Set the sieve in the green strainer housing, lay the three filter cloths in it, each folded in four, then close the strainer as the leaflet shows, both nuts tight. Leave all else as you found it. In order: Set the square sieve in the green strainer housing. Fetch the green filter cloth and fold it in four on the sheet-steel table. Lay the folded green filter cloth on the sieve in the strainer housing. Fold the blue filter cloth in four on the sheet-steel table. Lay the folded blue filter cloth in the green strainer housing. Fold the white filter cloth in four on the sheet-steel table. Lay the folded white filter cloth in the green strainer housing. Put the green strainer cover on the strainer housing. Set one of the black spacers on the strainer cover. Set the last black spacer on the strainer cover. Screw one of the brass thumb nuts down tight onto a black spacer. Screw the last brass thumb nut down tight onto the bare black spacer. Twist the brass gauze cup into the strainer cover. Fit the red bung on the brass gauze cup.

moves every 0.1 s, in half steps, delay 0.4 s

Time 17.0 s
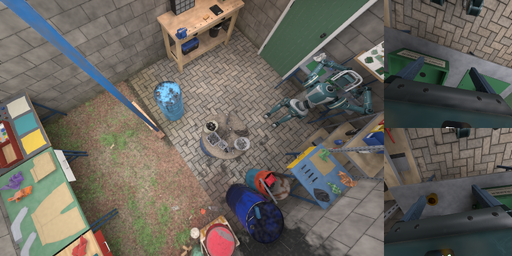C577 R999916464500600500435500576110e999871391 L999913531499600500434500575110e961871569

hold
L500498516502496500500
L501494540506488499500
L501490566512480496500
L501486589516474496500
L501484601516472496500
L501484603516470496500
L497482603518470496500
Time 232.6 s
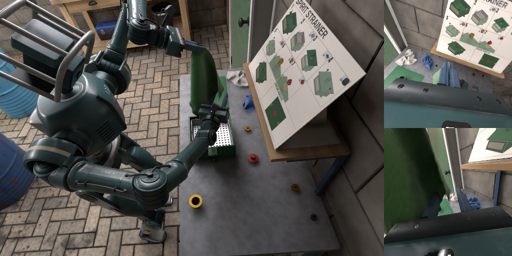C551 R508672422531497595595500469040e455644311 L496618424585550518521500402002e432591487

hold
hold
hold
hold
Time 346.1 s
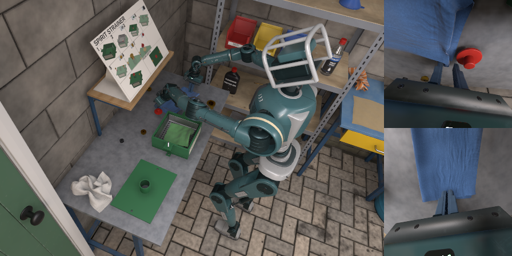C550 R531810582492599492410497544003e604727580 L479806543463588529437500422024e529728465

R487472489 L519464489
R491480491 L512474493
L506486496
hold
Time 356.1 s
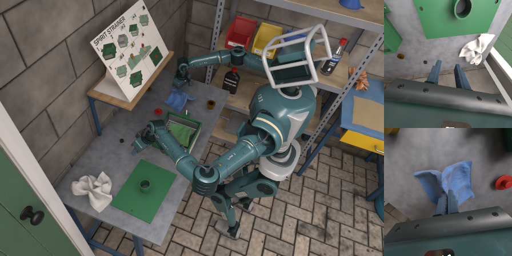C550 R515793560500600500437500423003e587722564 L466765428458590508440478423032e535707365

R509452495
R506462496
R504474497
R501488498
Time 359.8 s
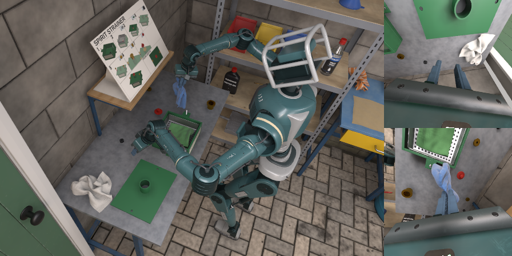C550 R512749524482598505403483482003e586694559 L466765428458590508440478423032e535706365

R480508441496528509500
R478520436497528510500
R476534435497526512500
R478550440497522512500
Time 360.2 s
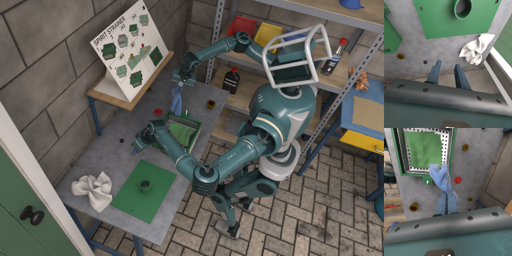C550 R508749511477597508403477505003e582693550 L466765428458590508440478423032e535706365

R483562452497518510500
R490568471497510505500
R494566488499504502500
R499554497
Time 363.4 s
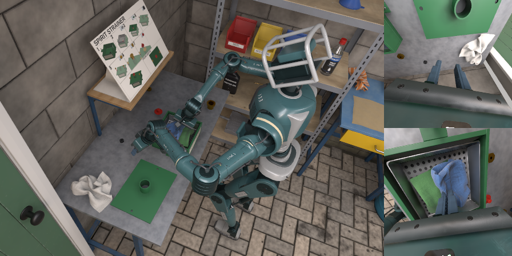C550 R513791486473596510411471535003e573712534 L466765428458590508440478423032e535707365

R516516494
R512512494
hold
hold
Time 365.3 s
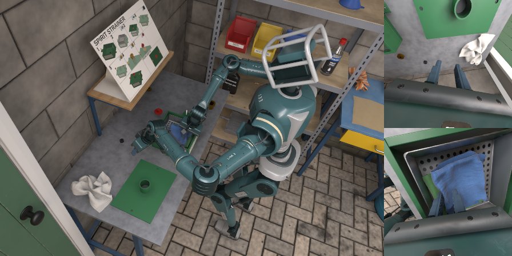C550 R523799482478597508410476535022e573715534 L466765428458590508440478423032e535707365

R502434510506500512500
R502436514506500516500
R501440516506500516500
R500448513506500512500
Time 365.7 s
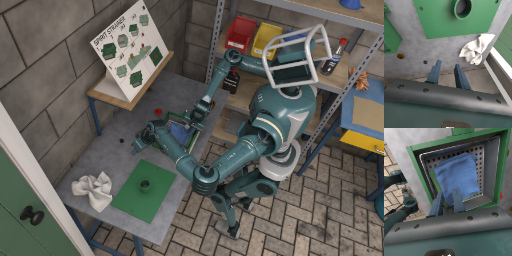C550 R525787481477597509410475535022e574707537 L466765428458590508440478423032e535707365

R500460509505500509500
R499472506503500508500
R500484504
hold
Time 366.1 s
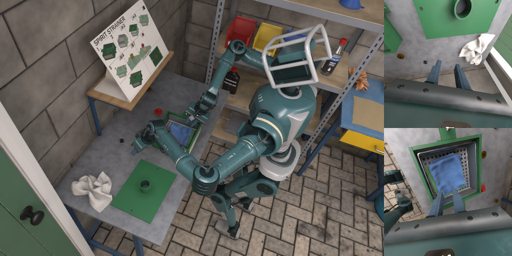C550 R526773484466593512413464534022e577697540 L466765428458590508440478423032e535707365

hold
hold
hold
hold
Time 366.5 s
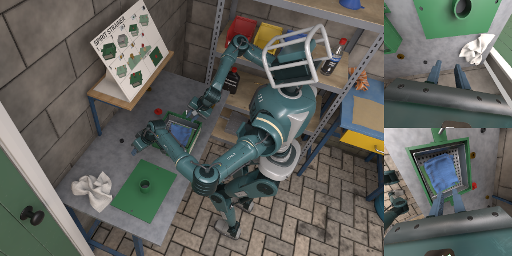C550 R526766485461591514415458533022e578692541 L466765428458590508440478423032e535707365

B499503502
B498508504
B498514508
B498519511
B497524513
B496528515
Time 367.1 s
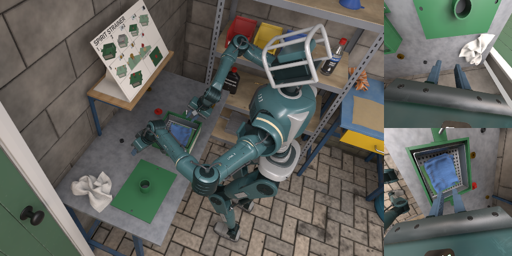C550 R526766485461591514415459533022e578692541 L466765427458590507440478423032e535707364

B496531518
B496533519
B495534520
B495535520
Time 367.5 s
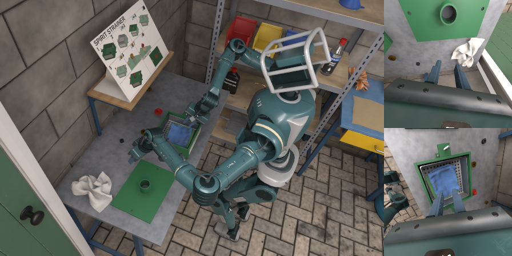C550 R522766474461591513414459530022e572692532 L464765415458590506442478421032e535707354

B495534519
B496533518
B496531517
B496528516
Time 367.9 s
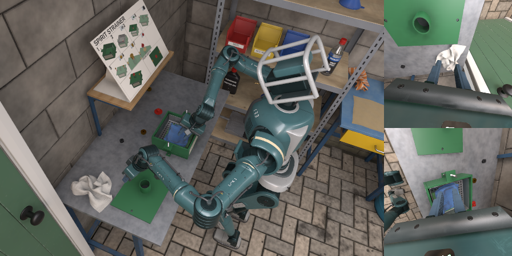C550 R515766454460591511413459525022e563692515 L461765391458590504447478418032e535707335

B497523514
B497519511
B498514508
B499508505
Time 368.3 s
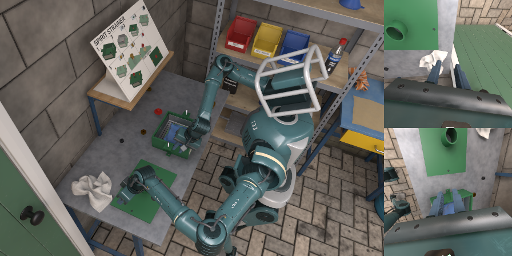C550 R510766434459591509411459520022e554692497 L460765368457590501452478415032e537707316

hold
B501503502
B501508504
B502515508
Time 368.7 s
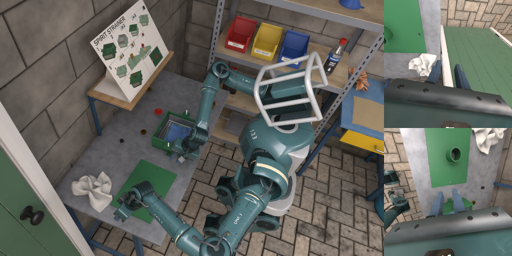C550 R508766421459591507411459517022e550692486 L460765353457590500455479414032e539707304

B503520511
B503525514
B504529516
B504531517
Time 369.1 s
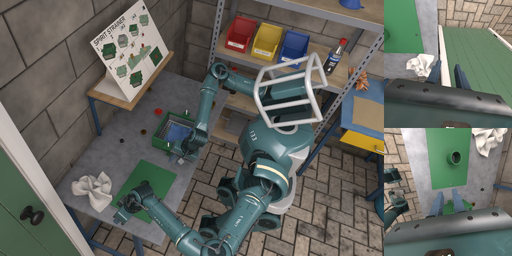C550 R507766419459591506410459516022e548692483 L460765351457590499455478413032e539707302

B504533518
B504535519
B505535520
B505535520
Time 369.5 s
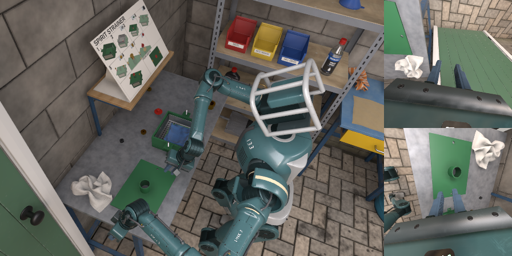C550 R502766404459591505410458513022e541692471 L457765335457590497459478411032e539707289

B504533518
B504530517
B504527515
B503523513
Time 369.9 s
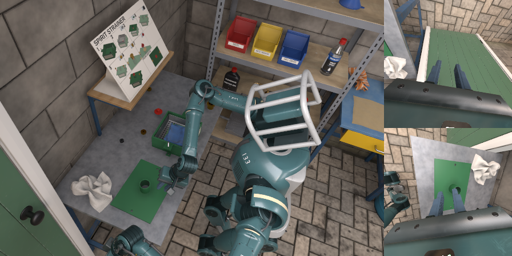C550 R496766384459591503409459507022e531692453 L456765311458590495464478409032e540707271

B502518510
B502513508
B501508505
hold
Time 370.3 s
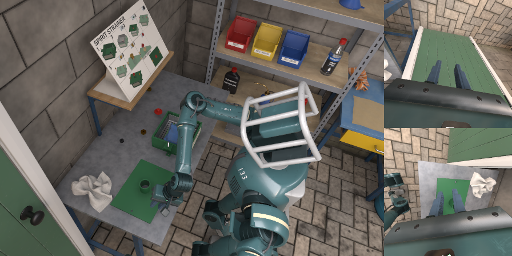C550 R492766365459591500409459502022e522692436 L455765291458590493469479407032e541707255

hold
hold
hold
hold
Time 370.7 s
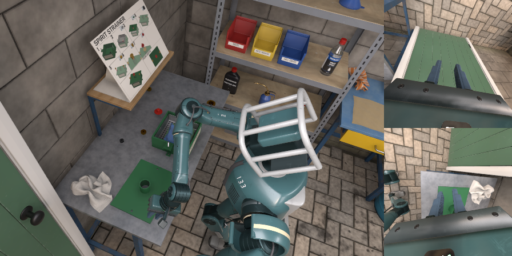C550 R490766356459591499409459500022e519692428 L455765281458590492472479407032e543707247

R490502515496506500510 L495506520502498501500
R478504536490514502500 L490510544504494500500
R465506554486522502500 L486516566504490500500
R461508563483526503500 L482520578506488501500
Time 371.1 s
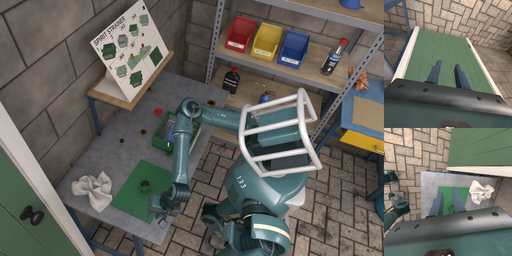C550 R490766357459591499409459500022e519692428 L456765281458590492472478407032e543707247

R456508568483528503500 L481522584507488499500
R456508568483528503500 L481522584507488499500e438482550
R455508569483528503500 L481522584507488499500e441484553
R457508570481528502500 L481520584508486502500e443492557
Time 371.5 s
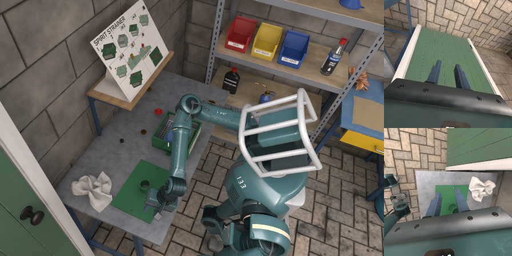C550 R486767363458591497410458512032e519693435 L453767290458591492476481405032e537705251

R458508568480530504500 L480520583508486502500
R456508568482530505500 L480522583507488499500
R456506568483528503500 L481522584507488499500
R455508569483528503500 L481522584508488502500
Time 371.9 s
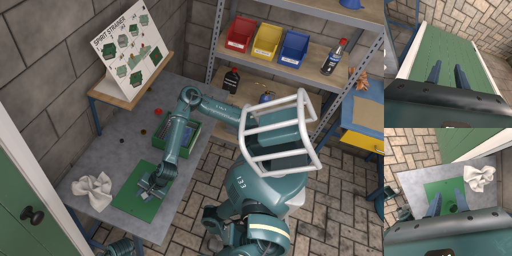C550 R476769379455589495416459536032e520696450 L449772308459591493485485402032e523701262

R453512569481528502500e517516542 L480520583508488502500e460508569
R451514565481528502500 L480520583506488501500e462510575
R443524562481526502500 L480522583506488501500e465518576
R437536556479526501500 L480526582507488499500e472520575
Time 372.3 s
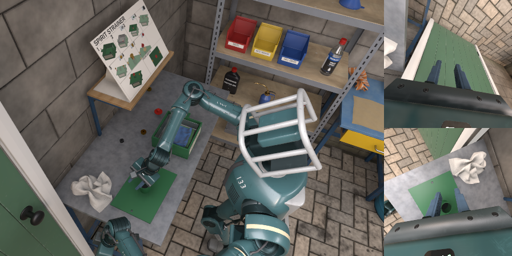C550 R466771394452587493428465559032e524701462 L444777327460591493495491401032e511702276

R433546547479524501500 L481530580506488501500
R432550540479522501500 L481534580504488500500
R430554535480520499500 L480538577504490500500
R428556534482520500500 L480542573502492501500
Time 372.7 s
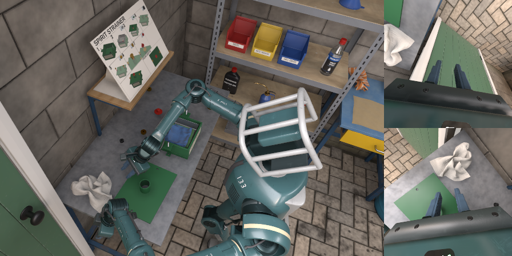C550 R455774408449585491443474578032e527705470 L439782346460591494505496400032e502705292

R434552530484518501500 L482542565502492501500
R443544526484514501500 L484540557502492501500
R455534518487512500500 L488532543
R467524513491508500500 L492524530499496502500
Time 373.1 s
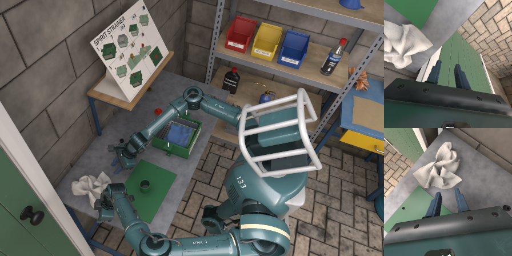C550 R440786418447584487458488590032e526717468 L435789364461592494514499401032e498712310

R482510505496504500500 L495512515
R496502500
hold
hold
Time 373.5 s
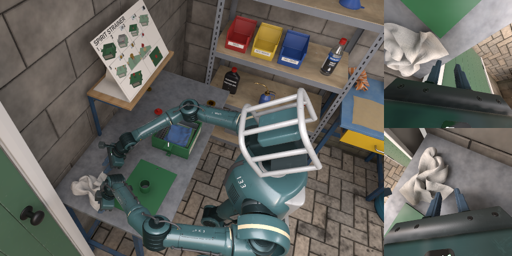C550 R427796424446582484469499595032e523728461 L431798376461592492520500402032e498721326

R496506498502502501504 L496504498500502500500
R495512497 L493510497
R494518495500504500500 L490516497500504500500
R493520497 L490518497500504500500
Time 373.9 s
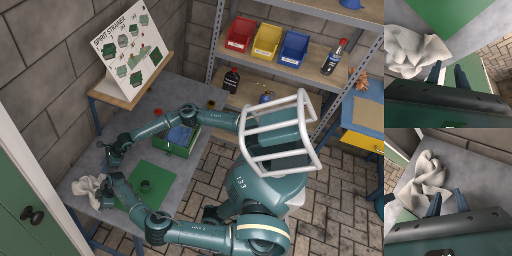C550 R425797425446582483471500596032e522730458 L431800378460591491521500402032e499723330

R495524497500504500500 L490518497
R496524498 L492520498500502500500
R498524499 L496520500
R498520499 L498518499
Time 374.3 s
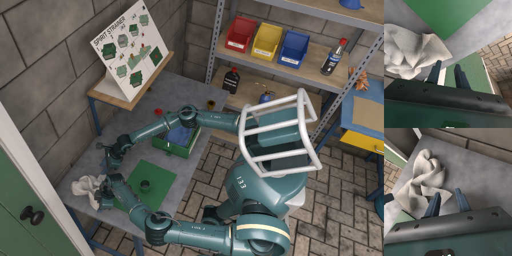C550 R424800425445582485473500596036e522731456 L429802378460591492519500402032e499725330

R501516498 L500514500
R500512500 L500510500
L500506500
hold
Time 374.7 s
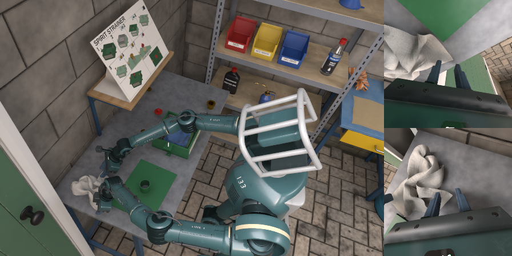C550 R423805424445582486475500597036e521735452 L427806377460591493517500402032e500729332

hold
hold
hold
hold
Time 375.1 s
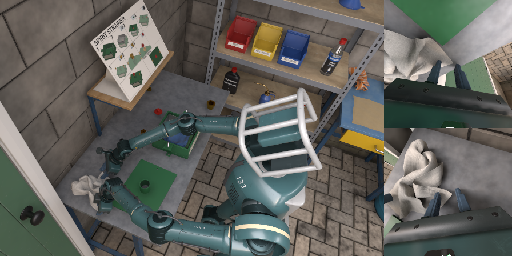C550 R423808424445582485474500597036e521736450 L427808377460591493517500402032e500730333

R499500502
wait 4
R500504500 L500504500
R500506500 L500506500
R500506500 L500506500
R500506500 L500504500
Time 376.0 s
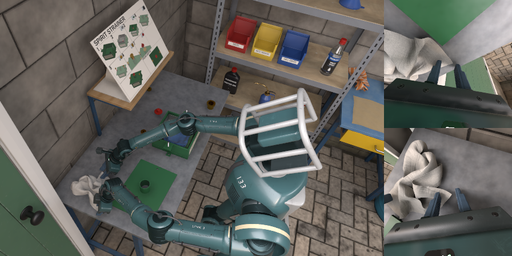C550 R423808424445582486474500597036e521736450 L427808377460591493517500402032e500730333

R500506500 L500506500
R500506500
R500508500
hold
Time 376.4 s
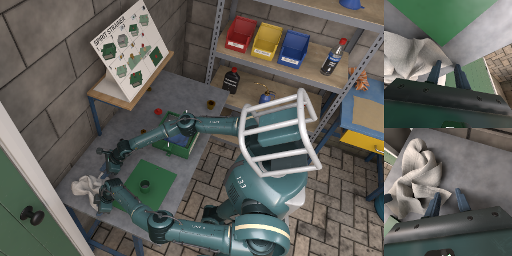C550 R423809424445582486474500597036e521737450 L427809377460591493517500402032e501731334

hold
R500508500500500500497 L500506500501500498497
hold
R502508501501500498497
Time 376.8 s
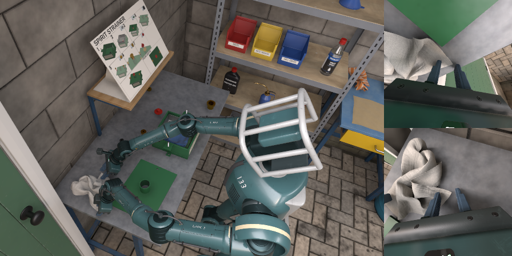C550 R423809424444582485475500597036e521738449 L427809377460591493517500402032e501731334

L500506500498500499497
R501508503501500498497
L501506498500500500497
R501508503503500499497
L501506498498500499497
